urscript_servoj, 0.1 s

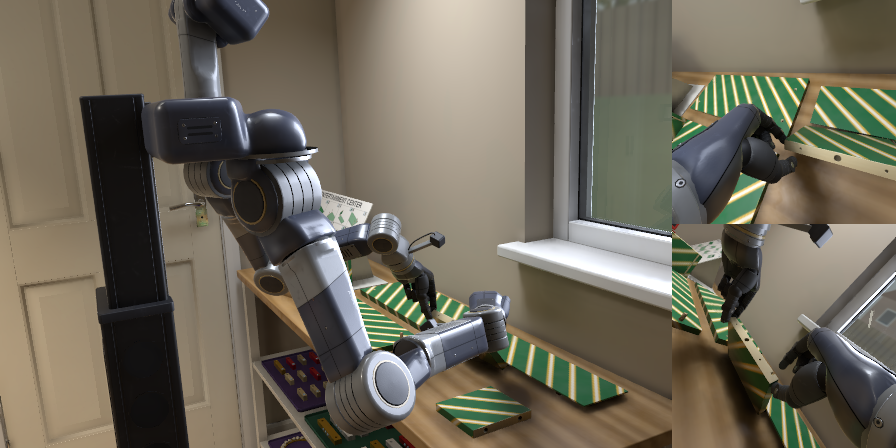R joints 62 33 -88 82 108 -30 -83, 546 -64 863, 45 48 -76, 43 63 65, 12, tips 14 26 125, 15 64 125, 6 44 74, -10 40 66, -21 39 60. L joints 25 34 -67 95 -2 -93 90, 516 94 854, 12 -22 -97, -74 -67 7, 11, tips 15 -29 124, 15 -66 126, 7 -44 74, -10 -41 66, -21 -39 60. Torso joints 590. Base. Camera -159 -1018 1330, 37 91 -20, 92 -39 -6
servoj([1.0799, 0.5842, -1.5295, 1.4363, 1.8779, -0.5172, -1.4522]) # right
rq_move(222) # right
set_thumb([0.014, 0.026, 0.125]) # right
set_index([0.015, 0.064, 0.125]) # right
set_middle([0.006, 0.044, 0.074]) # right
set_ring([-0.010, 0.040, 0.066]) # right
set_little([-0.021, 0.039, 0.060]) # right
servoj([0.4329, 0.5870, -1.1700, 1.6622, -0.0262, -1.6265, 1.5693]) # left
rq_move(225) # left
set_thumb([0.015, -0.029, 0.124]) # left
set_index([0.015, -0.066, 0.126]) # left
set_middle([0.007, -0.044, 0.074]) # left
set_ring([-0.010, -0.041, 0.066]) # left
set_little([-0.021, -0.039, 0.060]) # left
set_torso([0.590])
set_base([0.000, 0.000, 0.0000])

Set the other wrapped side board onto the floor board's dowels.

servoj([0.9592, 0.7465, -1.5493, 1.4008, 1.8720, -0.4648, -1.1955]) # right
rq_move(255) # right
set_thumb([0.017, 0.032, 0.124]) # right
set_index([0.015, 0.064, 0.126]) # right
set_middle([0.006, 0.044, 0.075]) # right
servoj([0.3416, 0.7179, -1.0739, 1.5465, 0.1587, -1.6970, 1.5359]) # left
rq_move(233) # left
set_thumb([0.015, -0.029, 0.125]) # left
set_index([0.016, -0.061, 0.125]) # left
set_ring([-0.010, -0.041, 0.065]) # left
set_little([-0.022, -0.040, 0.060]) # left
set_base([0.000, 0.000, 0.0001])
